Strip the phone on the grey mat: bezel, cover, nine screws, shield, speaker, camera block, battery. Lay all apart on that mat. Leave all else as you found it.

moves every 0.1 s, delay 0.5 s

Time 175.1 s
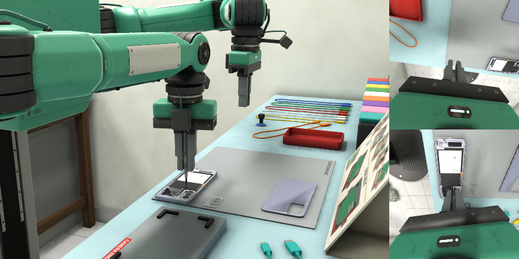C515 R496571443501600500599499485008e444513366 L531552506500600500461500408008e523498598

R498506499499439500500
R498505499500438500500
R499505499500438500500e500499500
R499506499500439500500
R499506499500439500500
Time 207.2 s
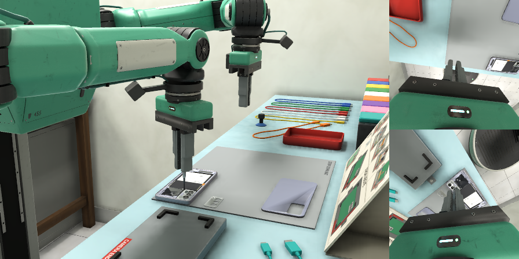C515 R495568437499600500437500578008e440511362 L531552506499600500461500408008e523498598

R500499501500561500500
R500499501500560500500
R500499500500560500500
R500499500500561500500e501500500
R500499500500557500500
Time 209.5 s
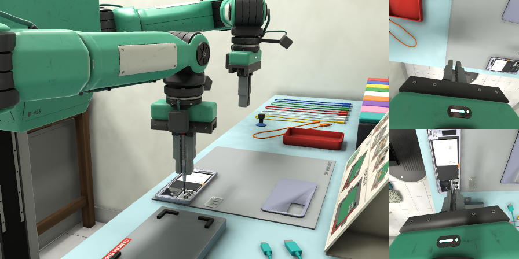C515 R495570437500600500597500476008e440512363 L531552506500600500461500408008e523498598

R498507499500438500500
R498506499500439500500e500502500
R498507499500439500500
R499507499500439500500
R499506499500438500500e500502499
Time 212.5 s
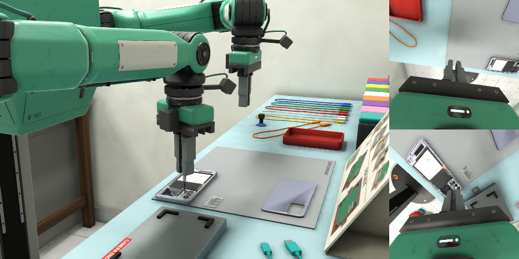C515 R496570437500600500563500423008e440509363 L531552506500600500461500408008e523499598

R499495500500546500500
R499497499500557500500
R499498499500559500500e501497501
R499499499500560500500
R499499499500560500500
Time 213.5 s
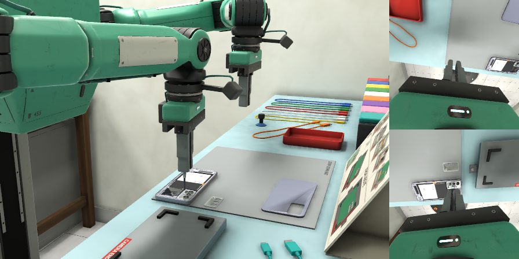C515 R496569437500600500462500407008e440508363 L531552506499600500461500408008e523498598

R498499500501560500500
R498499501500560500500
R498498501500560500500
R498500501500560500500
R498500501500556500500
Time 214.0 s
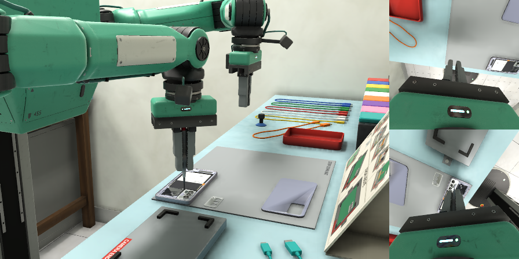C515 R495568436500600500401500490008e440508363 L531552506499600500461500408008e523498598

R499500501500536500500
R499499501500515500500
hold
hold
hold
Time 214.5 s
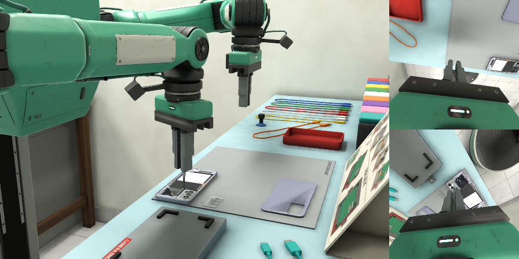C515 R495568437500600500444500583008e439507363 L531552506500600500461500408008e523499598

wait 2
R499503499
R499505499
R499506499
R499505500
R498505500
R498506500500496500500
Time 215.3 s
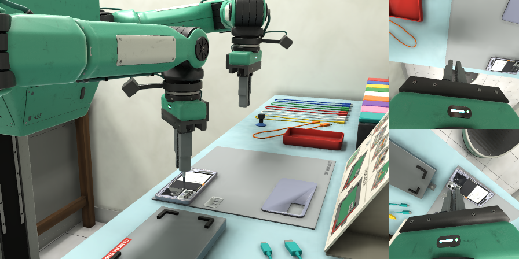C515 R495568437500600500463500593008e440507363 L531552506499600500461500408008e523499598

R499507499500478500500
R499507499500458500500
R499506499500446501500
R499506499500444501500e501502501
R499505499500444501500e501501501
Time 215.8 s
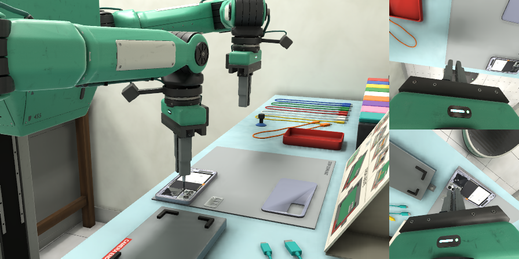C515 R495570437500600500463500593008e440509362 L531552506500600500461500408008e523499598

R499505499499443500500e501502501
R499505500499443500500e502503501 Le501497500
R499504500500443500500e501503500
R499504500500444501500e501503500
R499504500499444501500e501504500
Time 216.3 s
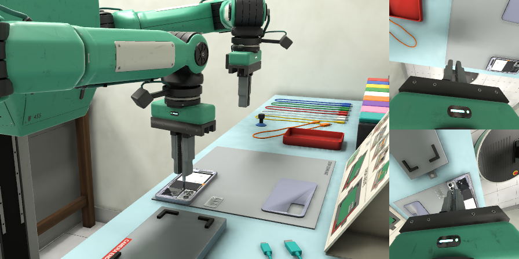C515 R495570436500600500412500548008e439509362 L531552506500600500461500408008e523500598

R499504500499443501500e502503502
R499504500499443501500e502502501 Le500500499
R499504500499444500500e502503501
R499504500499445500500e502502501
R499501501500452500500e502501501
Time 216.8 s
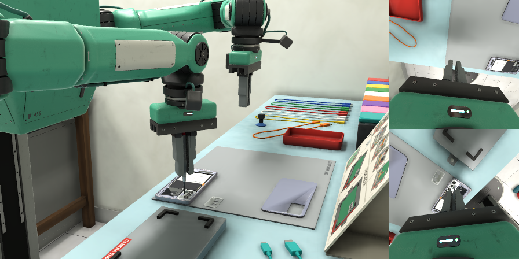C515 R495570436501600500408501461008e439509362 L531552506499600500461500408008e523499598

R499497501500462501500
R499497500500478500500
R498498500
hold
hold
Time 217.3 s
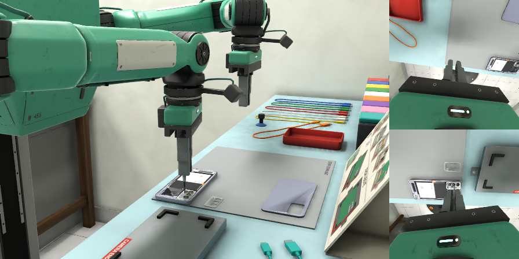C515 R496570437501600500482500402008e440509363 L531552506500600500461500408008e523499598

R500498500500524500500
R501497501500548500500
R502496501500560500500
R503496502500560500500e505497504
R503495503501561500500e505495504
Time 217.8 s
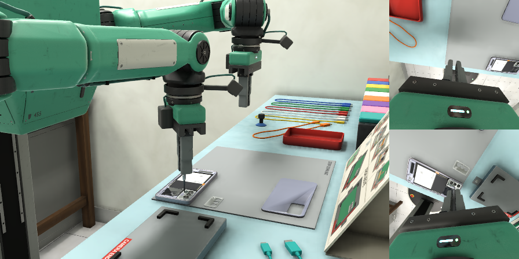C515 R495569437500600500527500404008e440509363 L531552506499600500461500408008e523498598

R504495504501561500500e506497505
R504497504500561500500e505499503
R503501504500560500500e506502504
R503500504500560500500e506499505
R502502503500561500500
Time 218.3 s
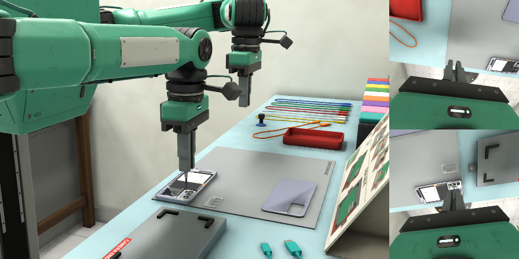C515 R496569437500600500463500407008e441508363 L531552506499600500461500408008e523499598

R502501503500561499500
R501499503500561499500
R499500502500561500500
R499500501501561500500e501498501
R499500501500561500500
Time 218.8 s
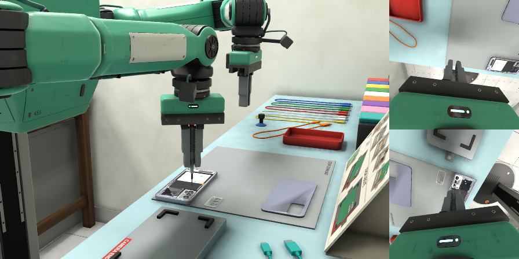C515 R499568439500600500400500500008e444507365 L531552506500600500461500408008e523498598

R499499501500561500500
R499499501500561500500
R499499501500561500500
R499499501500561500500
R500499501500560500500e502497501
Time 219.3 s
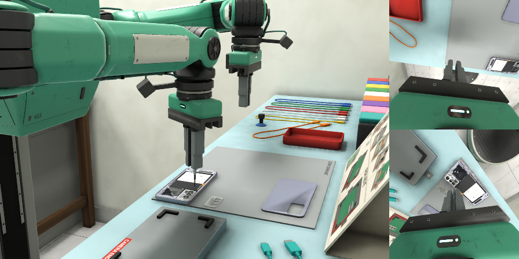C515 R500568440499600500454500589008e445507366 L531552506499600500461500408008e523499598

R500499501500560500500
R500500500500561500500
R499501500500561500500e500500501
R500499500500557500500
R500498500500537500500
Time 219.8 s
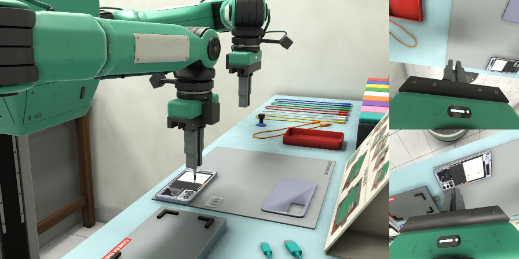C515 R500568441500600500558500581008e445506366 L531552506499600500461500408008e523499598

R500497500
hold
R499500500500500500500
R499500500
hold
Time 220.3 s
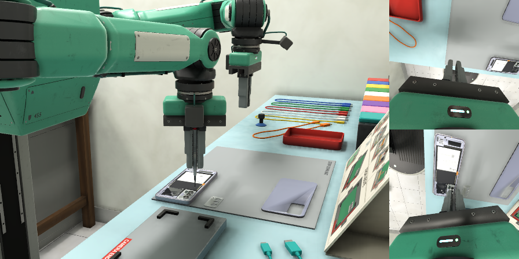C515 R500569441500600500599500488008e445505367 L531553506499600500461500408008e523499598

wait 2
Re500507499
Re500521498
Re500530499 Le501499499
Re500534500
Re501535503
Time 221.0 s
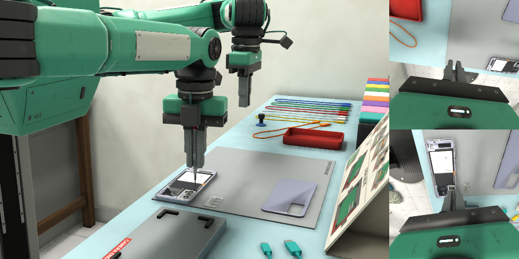C515 R500568441500600500597500476008e445505367 L531552506499600500461500408008e523499598

Re500534503
hold
hold
hold
hold
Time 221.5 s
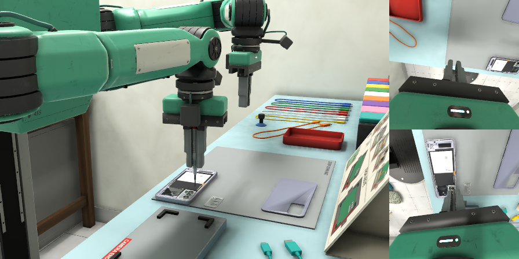C515 R500568441500600500597500476008e445515367 L531553506499600500461500408008e523499598

R499502500
R499505500
R499506501
R499506500
R498511499
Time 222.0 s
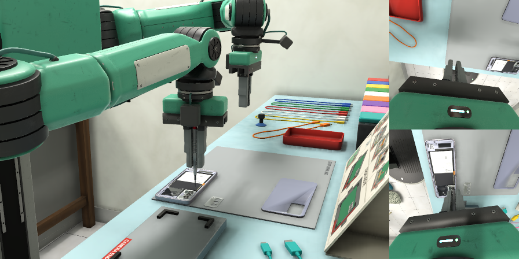C515 R500568441500600500597500476008e445523367 L531552506499600500461500408008e523499598

R497517498
R497519498
R497518498500497501500
R497518499500477502500
R497518499500454502500
